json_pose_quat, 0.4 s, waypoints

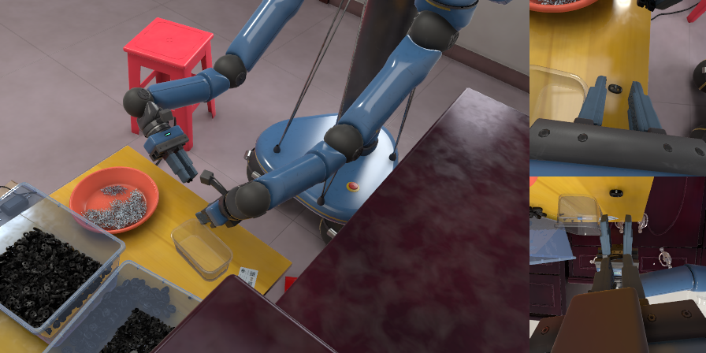R 689 -23 640, 6 90 -42, -98 -2 -19, 15. L 698 57 571, 1 -62 -78, -100 -2 1, 31. Camera 1203 610 1522, -54 -42 -73, -68 73 9
{"right": {"position": [0.689, -0.023, 0.640], "rotation": [0.429, -0.637, 0.553, 0.323], "gripper": 0.015}, "left": {"position": [0.698, 0.057, 0.571], "rotation": [0.234, 0.673, -0.661, 0.234], "gripper": 0.031}}

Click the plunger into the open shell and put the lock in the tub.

{"right": {"position": [0.688, -0.030, 0.676], "rotation": [0.499, -0.643, 0.476, 0.334], "gripper": 0.010}, "left": {"position": [0.697, 0.043, 0.535], "rotation": [0.239, 0.677, -0.653, 0.242]}}
